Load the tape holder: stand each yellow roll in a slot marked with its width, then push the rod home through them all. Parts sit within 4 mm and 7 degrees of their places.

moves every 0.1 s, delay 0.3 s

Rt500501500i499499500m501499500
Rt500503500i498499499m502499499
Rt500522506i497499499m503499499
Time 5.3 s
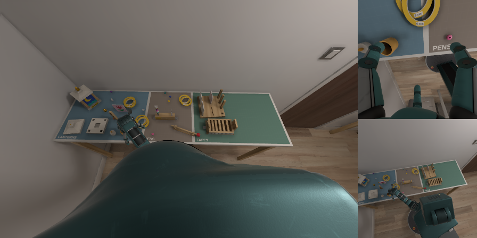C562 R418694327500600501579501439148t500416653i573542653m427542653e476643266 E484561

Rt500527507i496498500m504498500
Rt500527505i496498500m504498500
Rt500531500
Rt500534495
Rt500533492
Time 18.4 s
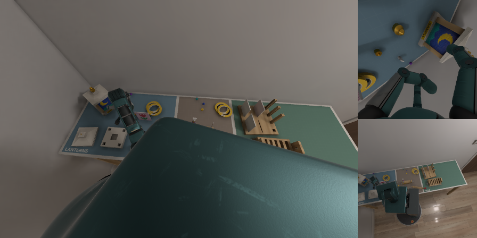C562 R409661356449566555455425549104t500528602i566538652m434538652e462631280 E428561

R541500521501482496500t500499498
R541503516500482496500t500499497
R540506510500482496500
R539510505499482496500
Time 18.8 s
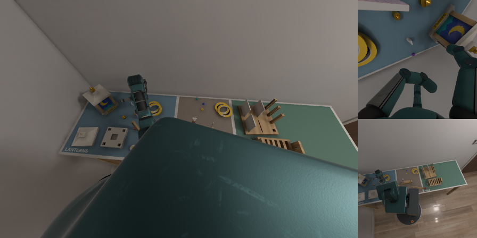C562 R427658371439569540438428530105t500529604i566538652m434538652e469624292 E428561

R538514500498482496500
R536518495497482497500
R533522491497483498500
R531525486496483499500t500500501
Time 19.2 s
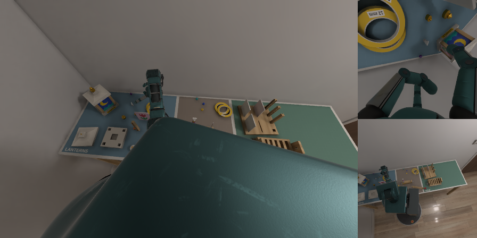C562 R445661375435572521428432511104t500528601i566538652m434538652e478619299 E428561

R527524484496484500500
R519520485497488500500t500500502
R511513489498492499500t500501502
R504506495499496499500t500501502
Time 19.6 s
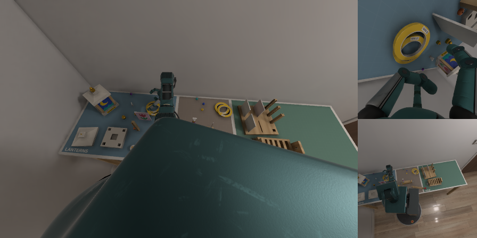C562 R460671370433574500426433496104t500528602i566538652m434538652e486615303 E428561

hold
R500500500t500499497
hold
hold
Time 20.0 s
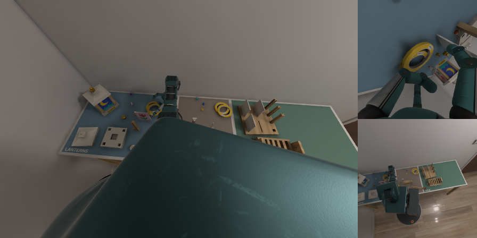C562 R464676366434574490426433490105t500529604i566538652m434538652e488614304 E428561

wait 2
R500504500500500498500
R500509501501500495500t500500501
R499513501501500493500
R499516500501500493500t500500501
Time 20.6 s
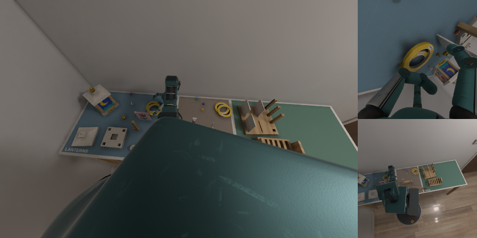C562 R464676366434574491426433490104t500528601i566538652m434538652e488614304 E428561

R499515501501500494500t500501501
R500513500501501495500t500501502
R500508500t500501502
R500503499500500499500t500500501
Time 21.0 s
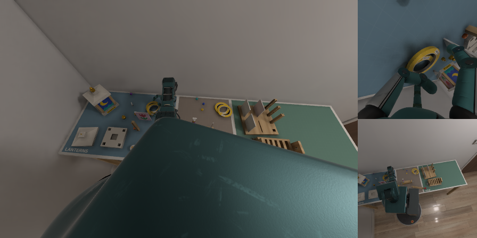C562 R464682366441580492421440489104t500528602i566538652m434538652e486614304 E428561

Rt500499498
Rt500499497
R500500500i492496501m508496501
Ri483490503m517490503
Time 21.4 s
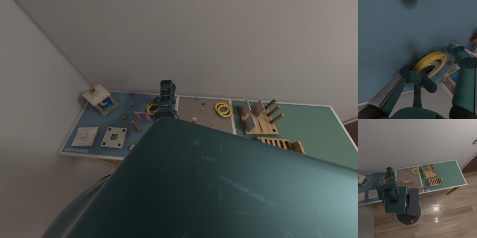C562 R464686366444583492418444489105t500529604i566538652m434538652e485613304 E428561

Ri483490503m517490503
Ri486492501m514492501
Rt500500501i482490501m518490501
hold
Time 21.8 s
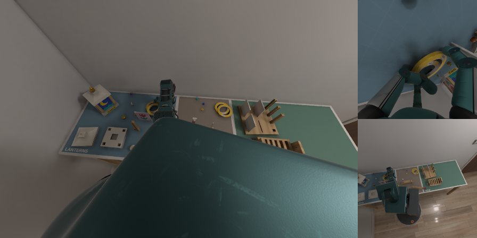C562 R464686366444583492418444489091t500528601i558533654m442533654e485613304 E428561

Rt500500501
Rt500500502
Rt500501502
Rt500501502
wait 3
R502489500499500504500
R505477501499500506500
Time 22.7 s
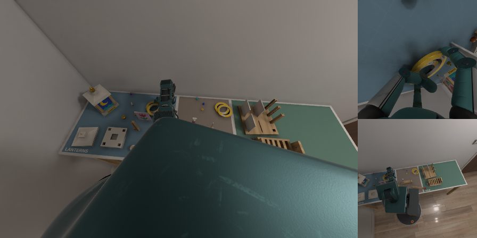C562 R464686366444583492418444489090t500529605i557533654m443533654e485613304 E428561

R513473502
R522475501499500499500
R532479501499499492500
R540482501500499487500
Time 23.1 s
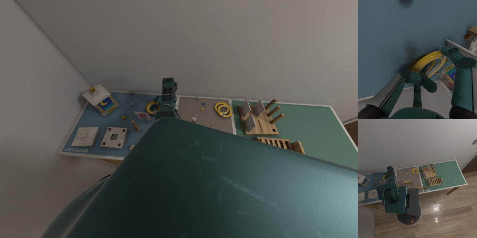C562 R465682366441581492420441489091t500529605i557533654m443533654e487614304 E428561

R543482499500500484500
R543482496500500482500
R542481495500501482500
R540479494500501482500
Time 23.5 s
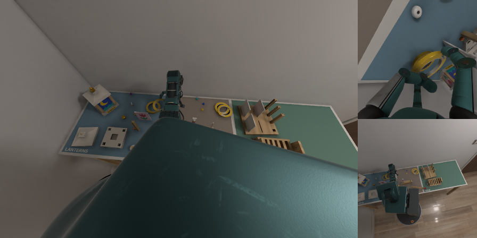C562 R479671367449586491415448489091t500529605i557533654m443533654e490613304 E428561

R539477492500501482500
R538477490500502482500
R536476488499502482500
R535474486499502481500
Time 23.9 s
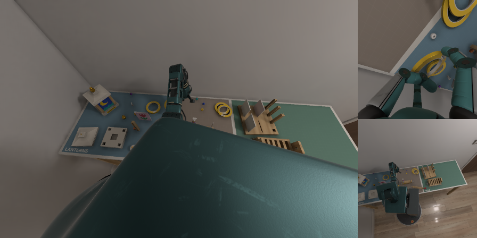C562 R498663365474596492404473490090t500529605i557533654m443533654e492615303 E428561

R534473484500503482500
R533473483500503482500
R532472481500503482500
R530471479500503482500
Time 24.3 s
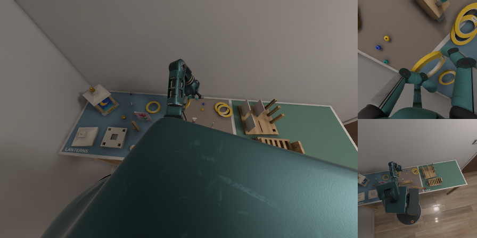C562 R515652360501600493400500493091t500529605i557533654m443533654e493617301 E428561

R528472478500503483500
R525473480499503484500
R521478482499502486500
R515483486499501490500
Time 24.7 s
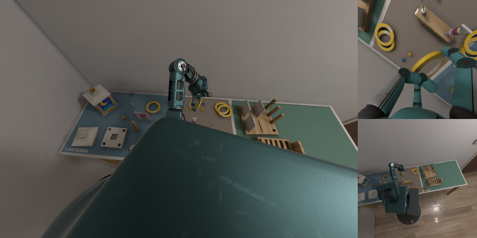C562 R530639352527596493404527498091t500529605i557533654m443533654e493621298 E428561

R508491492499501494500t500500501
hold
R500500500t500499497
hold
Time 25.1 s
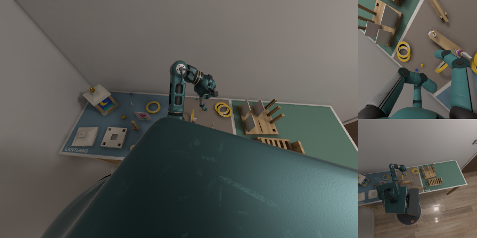C562 R540629344545589492411545501068t500529605i542524655m458524655e493624295 E428561

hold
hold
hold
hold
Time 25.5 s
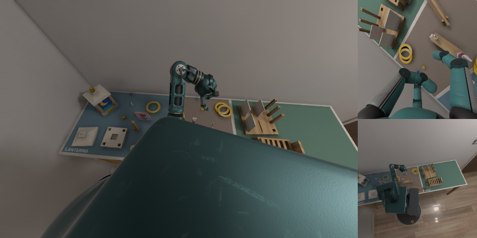C562 R541628343547588491412547501064t500529604i540523655m460523655e493624295 E428561

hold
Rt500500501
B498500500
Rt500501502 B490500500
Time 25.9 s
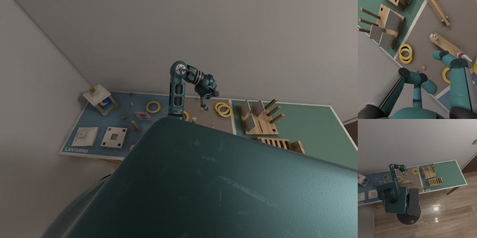C562 R541628343547588491412547501064t500528602i540523655m460523655e493624295 E428561

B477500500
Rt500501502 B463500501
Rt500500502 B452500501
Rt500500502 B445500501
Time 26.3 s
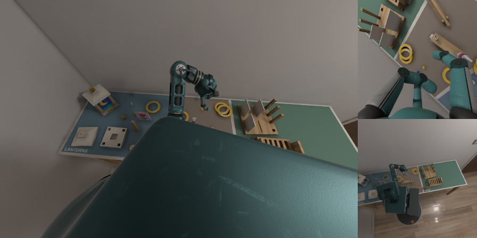C562 R542628343547588491412548501064t500529603i540523655m460523655e494624295 E428561

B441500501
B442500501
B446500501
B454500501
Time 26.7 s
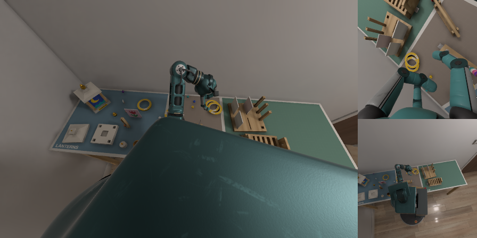C562 R541628344547588491412547501065t500529606i540523655m460523655e493624295 E428561

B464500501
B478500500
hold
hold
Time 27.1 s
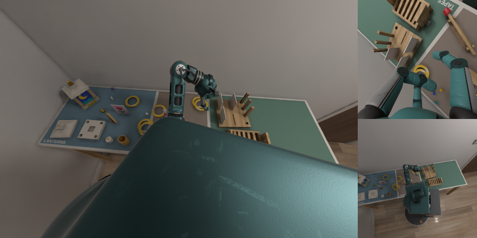C562 R541628344547588491412547501065t500529607i540523655m460523655e492624295 E428561

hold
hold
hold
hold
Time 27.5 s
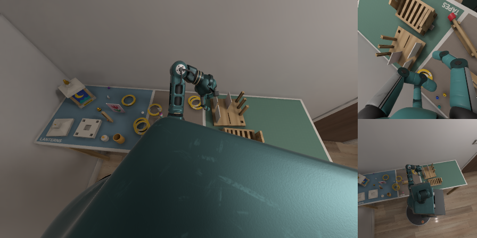C562 R541628344547588491412547501065t500529607i540523655m460523655e493624295 E428561

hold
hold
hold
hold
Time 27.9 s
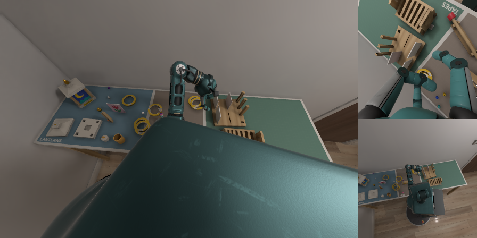C562 R541628344547588491412547501065t500529607i540523655m460523655e493624295 E428561

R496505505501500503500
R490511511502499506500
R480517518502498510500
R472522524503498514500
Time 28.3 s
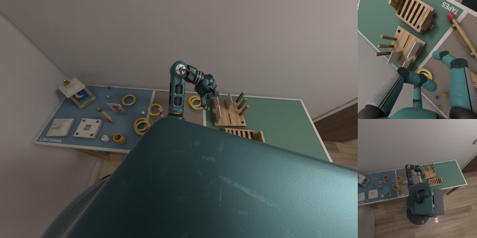C562 R541628343547588491412547501065t500529606i540523655m460523655e494624295 E428561

R468524526503498516500
R467524525503498517500
R465523523502498517500
R463522521501498517500
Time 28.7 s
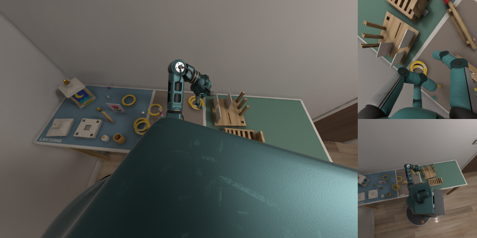C562 R532636351534594495406534500065t500529607i540523655m460523655e492621298 E428561

R461521518501498517500
R460521516501498517500
R459521514501499517500
R459522511501500517500
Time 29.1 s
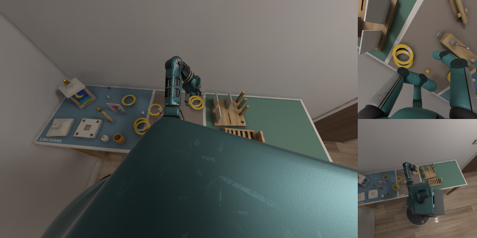C562 R516647362509600497400509498065t500529606i540523655m460523655e490616302 E428561

R459523508501500516500
R459524505501501516500
R459525502500501516500
R460526499501502516500
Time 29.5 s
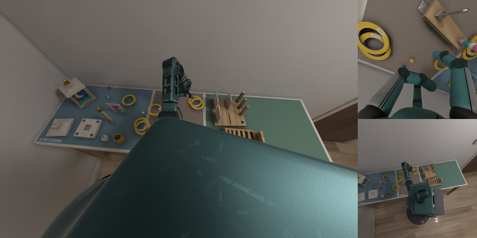C562 R497656368484599498401484497065t500529607i540523655m460523655e488613304 E428561

R461528496501503516500
R464528494501504515500
R473521494501504512500
R482514495501503508500
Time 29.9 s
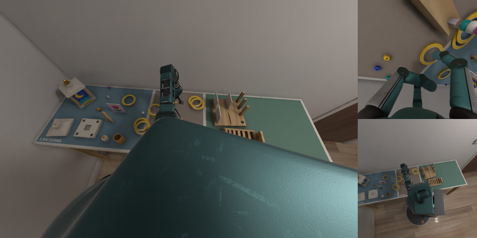C562 R478667369461592499408461498065t500529607i540523655m460523655e486614303 E428561

R491507498
R497502499500500501500
R500500500
hold
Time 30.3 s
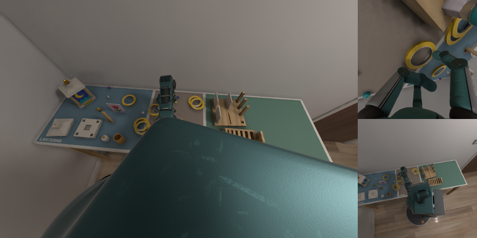C562 R465677366445583502417445503065t500529606i540523655m460523655e485619300 E428561

hold
hold
hold
Ri517510499m483510499
Ri518510499m482510499
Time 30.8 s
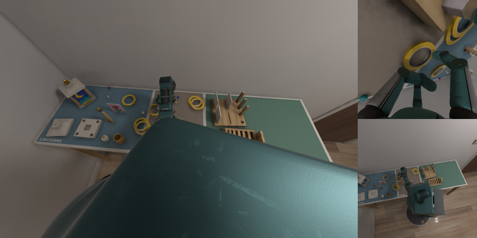C562 R464677366444583502417444503065t500529607i540523655m460523655e485619299 E428561

Ri518510498m482510498
Ri514508498m486508498
Ri510506498m490506498
hold
hold
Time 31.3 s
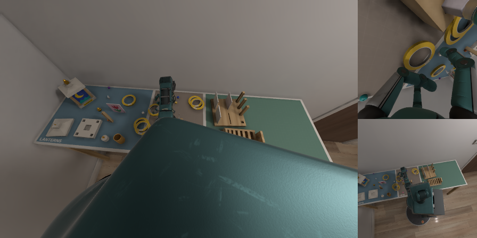C562 R464677366444583502417444503090t500529607i557533654m444533654e485619299 E428561

Rt500499496
Rt500499497
Rt500499497
Rt500499498
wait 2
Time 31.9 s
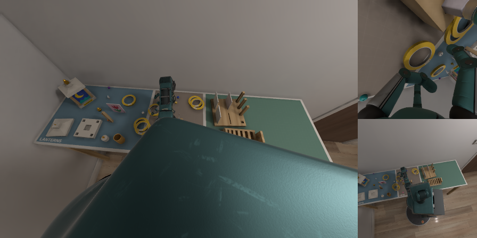C562 R464677366444583502417444503104t500528603i566538652m434538652e485619299 E428561

R501505500500500498500
R501510500499500495500t500501501
R500514500499501493500
R500517500500501492500t500501501
R500517499500500494500t500501502
R500514499500500496500
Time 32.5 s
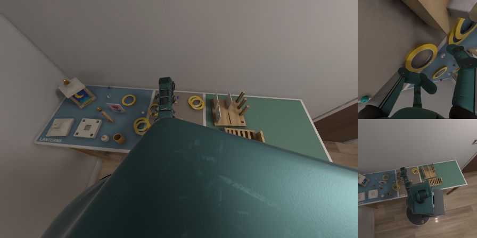C562 R465680366447585502415447503104t500528602i566538652m434538652e484619300 E428561

R500508500500500497500t500500501
R500502500t500499498
Rt500499497
hold
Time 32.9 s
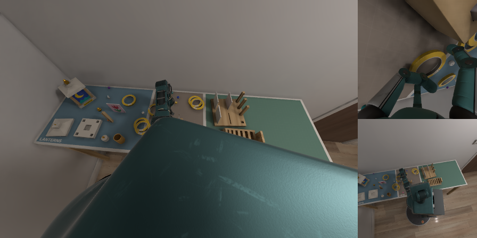C562 R465687366455589502411455504105t500529604i566538652m434538652e482618301 E428561

Ri493496501m507496501
Ri483490503m517490503
hold
Ri486492501m514492501
Rt500500501i483490501m518490501
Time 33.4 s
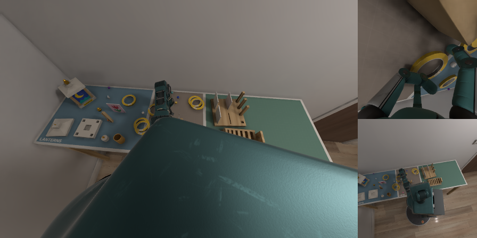C562 R465687366456590502410456504104t500528602i566538652m434538652e481617301 E428561

Ri482490501
Rt500500502
hold
Rt500501502
Rt500501502
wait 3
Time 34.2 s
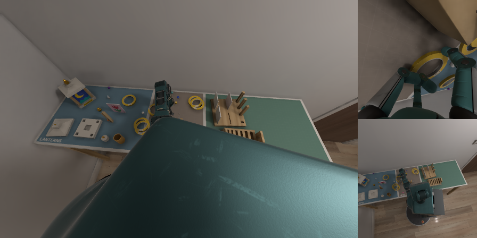C562 R465687366456590502410456504090t500529604i557533654m443533654e481617301 E428561

R501489500500500504500
R503476501500499507500
R509471502501497504500
R515472502501495500500
R522475502501494494500
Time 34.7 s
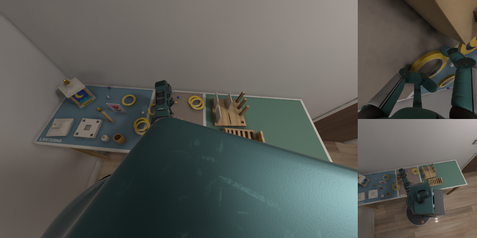C562 R465687366455589501411455504091t500529605i557533654m443533654e482618300 E428561

R529477503501494488500
R533477504501494485500
R537477504501494484500
R540476503501496483500
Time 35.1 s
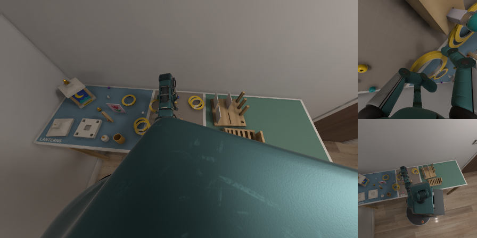C562 R472674367454589500411454498091t500529605i557533654m443533654e485618301 E428561

R541475502502498482500
R542475500503499482500
R543476498503500483500
R544477497503501483500
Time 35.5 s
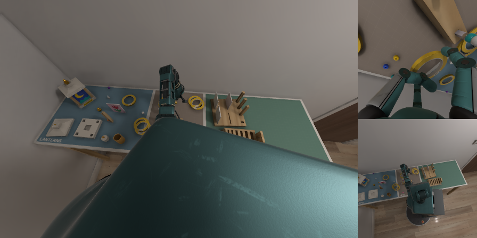C562 R489664369477597499403477489090t500529605i557533654m443533654e486616302 E428561

R544478495503502483500
R545479492503503483500
R545479489503504483500
R544480486503505483500
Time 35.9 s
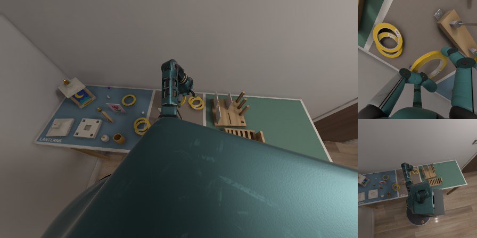C562 R509653368503600504401503489091t500529605i557533654m443533654e489617302 E428561

R543481484503505483500
R542482481503505484500
R542483479502506484500
R541485476502506483500
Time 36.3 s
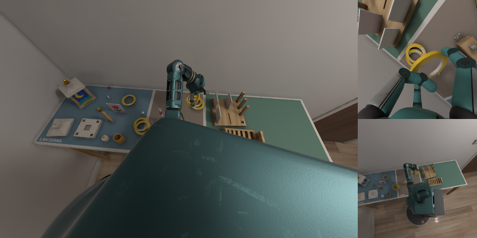C562 R529643364528596508404529495091t500529605i557533654m443533654e492620299 E428561

R540486473502506483500
R539487471501506483500
R538489469500506484500
R536492466500506484500
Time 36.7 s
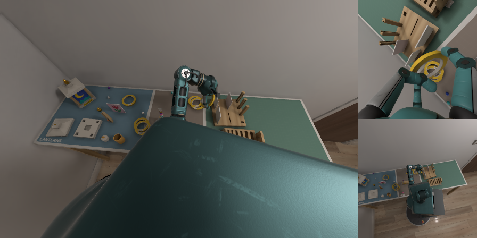C562 R546636356548587508413548504091t500529605i557533654m443533654e496625293 E428561

R535495464499506483500
R533501463498505484500
R531506462496504485500
R528514462495502486500
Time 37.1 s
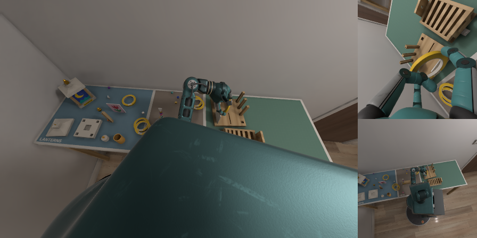C562 R566630341571570503430570512090t500529605i557533654m443533654e499632284 E428561

R525522465495501489500
R520528469495500492500
R516531473495500495500
R511529479495500498500
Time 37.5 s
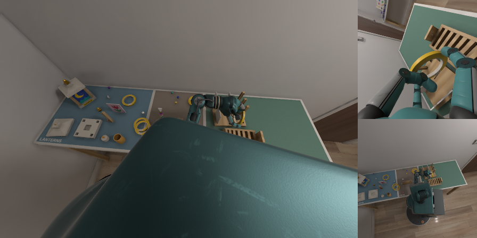C562 R581632324585552496449585512091t500529605i557533654m443533654e501640271 E428561

R506524485
R503514492498499500500
hold
R500500500500500500500
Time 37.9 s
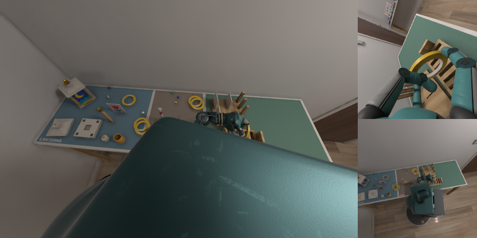C562 R588643313589545493456589506091t500529605i557533654m443533654e500644259 E428561

hold
hold
hold
hold
R500509501
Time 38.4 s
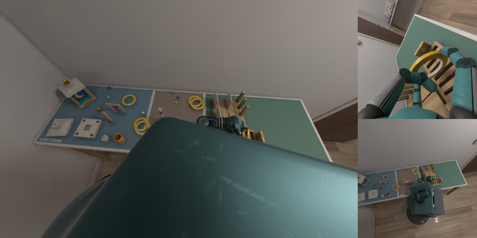C562 R589649310589544492456590504091t500529605i557533654m443533654e499645257 E428561

R499518502
R499521502500501499500
R500520501
R500519500500500500500
R500517499
